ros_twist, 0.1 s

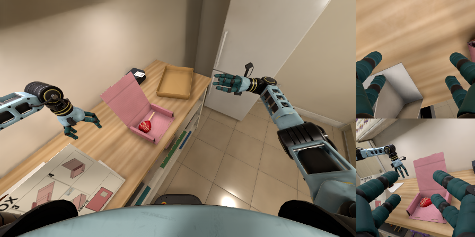R 591 -181 314, 4 100 8, 93 -1 -37, 44, tips 18 -30 131, 19 30 131, -19 30 131, -19 -30 131. L 425 427 177, 1 0 -100, 55 -83 1, 87, tips 18 52 131, 19 -51 131, -19 -52 131, -19 52 131. Base. Head 0 54. Camera 127 1 677, 58 0 -82, 0 -100 0

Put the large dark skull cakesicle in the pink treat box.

right_twist: {linear: {x: 0.000, y: 0.000, z: 0.000}, angular: {x: 0.00, y: 0.00, z: 0.00}}
right_gripper: {position: 0.043}
right_thumb: {thumb_x: 0.000, thumb_y: 0.000, thumb_z: 0.000}
right_index: {index_x: 0.000, index_y: 0.000, index_z: 0.000}
right_middle: {middle_x: 0.000, middle_y: 0.000, middle_z: 0.000}
right_ring: {ring_x: 0.000, ring_y: 0.000, ring_z: 0.000}
left_twist: {linear: {x: -0.158, y: 0.206, z: -0.022}, angular: {x: 0.06, y: -0.05, z: 0.46}}
left_gripper: {position: 0.088}
left_thumb: {thumb_x: 0.000, thumb_y: 0.000, thumb_z: 0.000}
left_index: {index_x: 0.000, index_y: 0.000, index_z: 0.000}
left_middle: {middle_x: 0.000, middle_y: 0.000, middle_z: 0.000}
left_ring: {ring_x: 0.000, ring_y: 0.000, ring_z: 0.000}
cmd_vel: {linear: {x: 0.000, y: 0.000}, angular: {z: 0.00}}
head: {pan: 0.00, tilt: 0.00}
